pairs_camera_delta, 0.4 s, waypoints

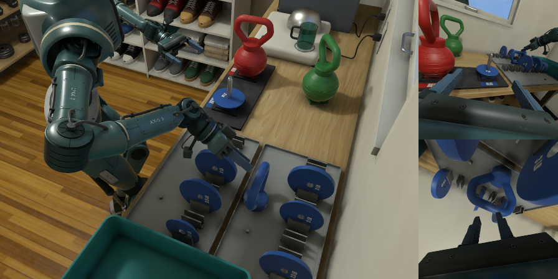R 97 63 920, 75 62 24, -6 -30 95, 34. L -74 -316 1323, 73 56 -38, -67 54 -50, 110. Base. Camera 1712, 0 -69 -72

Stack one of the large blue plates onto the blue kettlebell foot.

R: position x=+27 y=+85 z=-105 rotation rx=+17.1 ry=+5.2 rz=+19.6 | L: position x=+0 y=+0 z=+0 | base forward=+0 left=+0 turn_left=+0.0
